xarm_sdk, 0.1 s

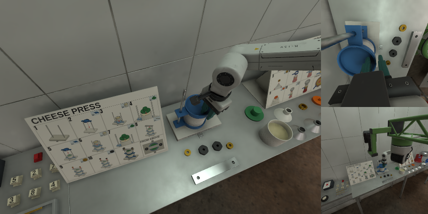R 737 -120 149, 2 1 -100, -98 -20 -2, 24. Base. Camera 508 169 668, 52 -20 -83, -36 -93 0
arm.set_servo_cartesian([737.3, -120.4, 149.1, -178.9, 0.3, -78.7])
arm.set_gripper_position(213)
base.move(0.0, 0.0, 0.0)

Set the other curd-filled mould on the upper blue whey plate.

arm.set_servo_cartesian([736.3, -120.5, 153.4, -179.3, 0.2, -78.7])
base.move(0.0, -0.1, 0.0)
